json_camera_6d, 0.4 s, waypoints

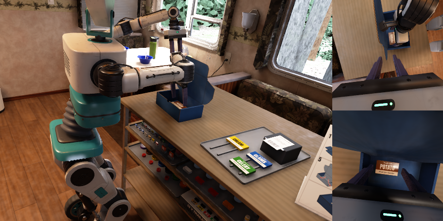R 78 -64 1422, 9 83 55, 52 44 -74, 106. L 63 -307 1440, 7 96 28, -84 21 -50, 40. Base. Camera 628, 11 -89 -45
{"right": {"position": [0.078, -0.064, 1.422], "rotation": [0.851, -0.351, 0.391, 0.518, 0.438, -0.735], "gripper": 0.106}, "left": {"position": [0.063, -0.307, 1.440], "rotation": [0.542, 0.197, -0.817, -0.837, 0.212, -0.504], "gripper": 0.040}, "base": [0.000, 0.000, 0.000]}

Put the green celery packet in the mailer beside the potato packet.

{"right": {"position": [0.079, -0.113, 1.359], "rotation": [0.851, -0.352, 0.390, 0.518, 0.439, -0.734], "gripper": 0.111}, "left": {"position": [0.063, -0.307, 1.439], "rotation": [0.542, 0.197, -0.817, -0.837, 0.212, -0.504], "gripper": 0.040}, "base": [0.000, 0.000, 0.000]}
